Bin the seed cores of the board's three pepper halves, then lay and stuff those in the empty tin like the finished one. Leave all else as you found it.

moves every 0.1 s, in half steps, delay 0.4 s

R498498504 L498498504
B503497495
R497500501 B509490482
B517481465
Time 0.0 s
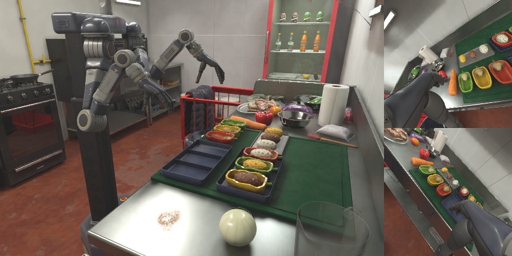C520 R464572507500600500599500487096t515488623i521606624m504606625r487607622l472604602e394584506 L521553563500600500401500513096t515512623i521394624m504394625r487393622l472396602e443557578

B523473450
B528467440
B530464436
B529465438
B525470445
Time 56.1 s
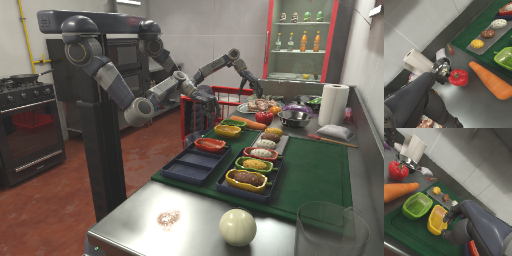C520 R525589539529595486585467459015t515532625i524561625m507562626r490540566l478539559e448570488 L579579602500600500418500557096t515513623i524394624m506393625r490459566l479461560e493566617

R515510523
hold
R496500498
hold
hold
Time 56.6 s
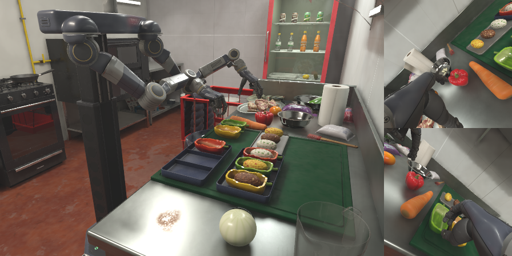C520 R535592558527595486585469456015t515532625i524561625m507562626r490540566l478539559e458559508 L579579602500600500418500557096t515513623i524394624m506393625r490459566l479461560e493566617

hold
R498498499
R498496499
hold
hold
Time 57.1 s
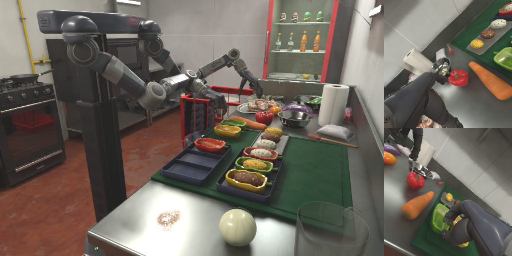C520 R535592559528595486585469457015t515532625i524561625m507562626r490540566l478539559e458559509 L579579602500600500418500557096t515513623i524394624m506393625r490459566l479461560e493566617

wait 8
R503518495500502500500t500498500i500502500m500501500
R506536492
R508538493
R507532495
R505524496
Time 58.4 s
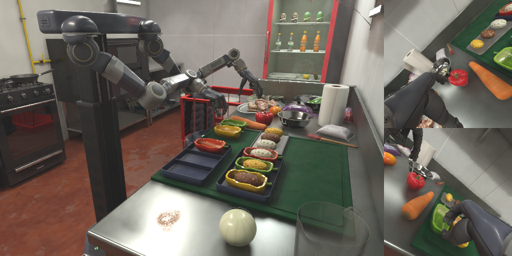C520 R536592559528595486585469457015t515532625i524561625m507562626r490540566l478539559e458558509 L579579602500600500418500557096t515513623i524394624m506393625r490459566l479461560e493566617

R502516496
hold
R496500498
hold
hold
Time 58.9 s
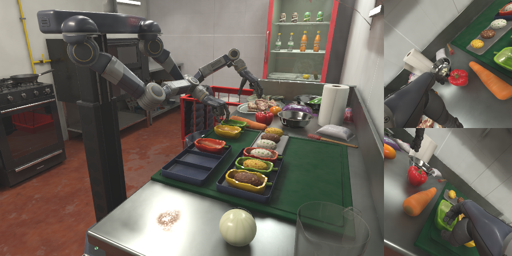C520 R538601557527595486584469456018t514530625i524563625m507563626r490540566l478539559e457560510 L579579602500600500418500557096t515513623i524394624m506393625r490459566l479461560e493566617

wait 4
Rt501506500i500496500m500495500
Rt501507500i500495500m500494500
Ri500495500m500494500
Rt500506500i500494500m500494500
Rt500506500i500495500m500494500
Rt500501499i500494500m500498499
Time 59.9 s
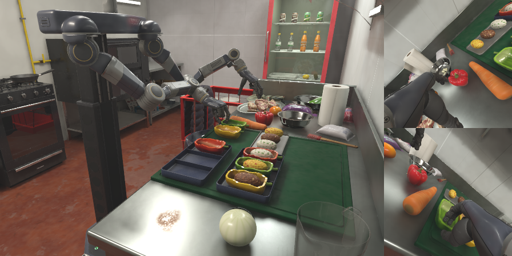C520 R538602557527595486584469456016t515532625i524562626m507562626r490540566l478539559e457560510 L579579602500600500418500557096t515513623i524394624m506393625r490459566l479461560e493566617

Rt500506498i500498499m499497498
Rt501511496i499497498m499495497r500500499l501500499
Rt501517495i499495498m499493497r500500497l501500497
Rt501517495i498494498m499492497
Rt501515495i498493497m499492496r500500497l501500497
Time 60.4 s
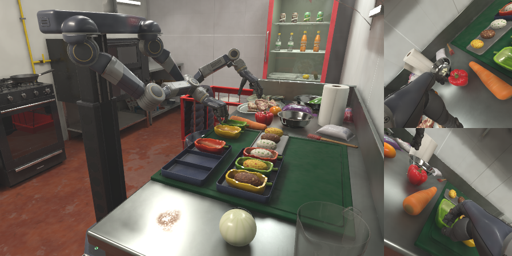C520 R538602557527595486584469456003t515537626i524555626m507555627r490540566l478539559e457560510 L579579602500600500418500557096t515513623i524394624m506393625r490459566l479461560e493566617

Rr500500497
R498496499r500500497l500500498
R498484499
R496468498r500500497l500500498e511488496
R496442498e515482492
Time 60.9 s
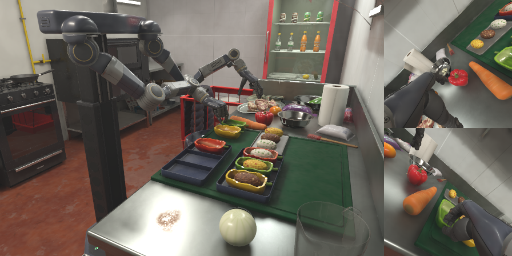C520 R538602557527595486584469456001t515539625i523555626m506555626r490540562l479539556e457560510 L579579602500600500418500557096t515513623i524394624m506393625r490459566l479461560e493566617

R494424490e515484488
R479434462r499501498l500501499e504504462
R461458431498500499500e488526436
R452480413499500497500e472540423
R450494405499500497500r500502499l500501499e459544421
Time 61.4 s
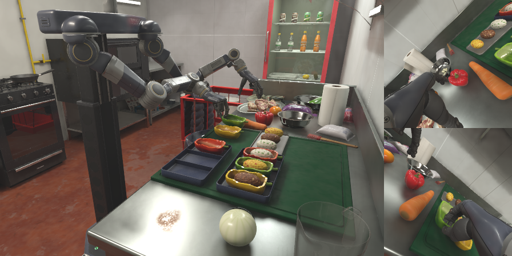C520 R538593557527595486584469456001t515540625i523556625m506555626r491540558l479539553e459558509 L579579602500600500418500557096t515513623i524394624m506393625r490459566l479461560e493566617

R450500405e450542425
R451502408498502499500e442540433
R449502407496502498500e435540438
R449500407e426538442
R451500408498500499500e417536451
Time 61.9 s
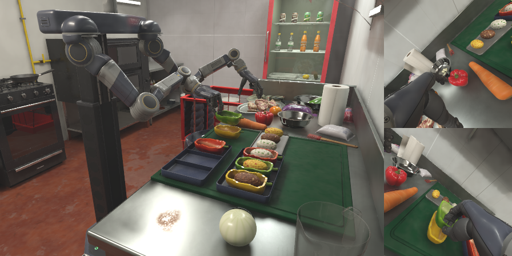C520 R528585536529595486584468456001t515540625i523556625m506555626r490542557l478541551e453565491 L579579602500600500418500557096t515513623i524394624m506393625r490459566l479461560e493566617

R451500406499500497500e407534462
R450500405e398534475
R449500407498502499500e393532495
R452500413e391532525
R456500419e388534580
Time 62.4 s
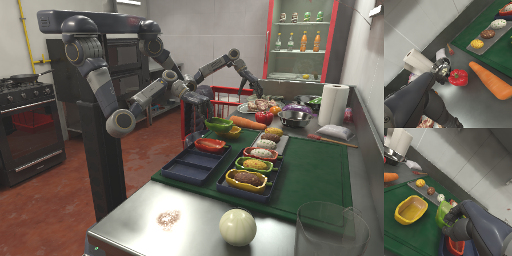C520 R514585510530594485583466456001t515540625i523556625m506555626r490542556l478541551e433577475 L579579602500600500418500557096t515513623i524394624m506393625r490459566l479461560e493566617

R461500426499500497500e398530639
R465498433e427512665
R466500435496502498500e461494639
R470512444
R474526453498500499500
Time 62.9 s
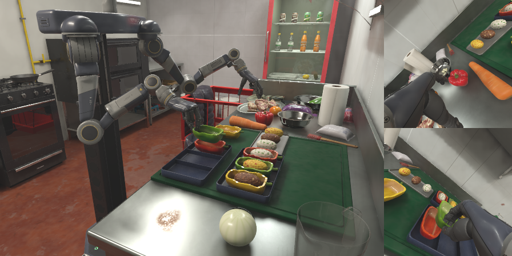C520 R502585486531594484583465456001t515540625i523556625m506555626r490542556l478541551e402586481 L579579602500600500418500557096t515513623i524394624m506393625r490459566l479461560e493566617

R482522469
R490510488
hold
hold
Rt500514495i499492497r500501499l500501500
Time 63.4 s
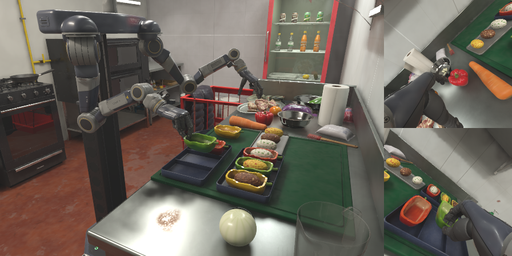C520 R494589471532593483582464456001t515540625i523556625m506555626r490542556l478541551e391586514 L579579602500600500418500557096t515513623i524394624m506393625r490459566l479461560e493566617

hold
hold
hold
hold
hold
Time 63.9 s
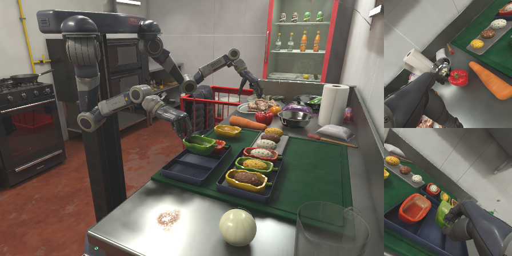C520 R494589471532593483582464456001t515540625i524556625m506555626r490543556l478542551e390585516 L579579602500600500418500557096t515513623i524394624m506393625r490459566l479461560e493566617

hold
R500520500501494498500
R501540498501488498500
R498542499
R498536499498498499500
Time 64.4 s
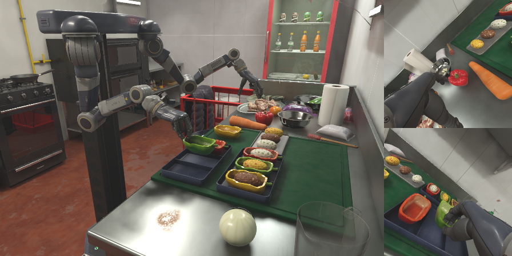C520 R494589471532593483582464456001t515540625i524556625m506555626r490543556l478542551e390585516 L579579602500600500418500557096t515513623i524394624m506393625r490459566l479461560e493566617

R498528499
R496518498
R496510500
hold
hold
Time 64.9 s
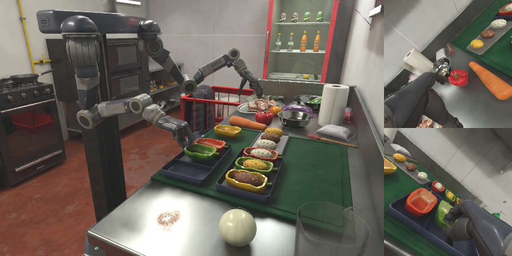C520 R494599471533593485584463461001t515540625i524555625m506555626r490543556l478542551e388583520 L579579602500600500418500557096t515513623i524394624m506393625r490459566l479461560e493566617

R498498499
hold
hold
hold
Rt501512496m500492496
Rt500505498i499497499m500496498
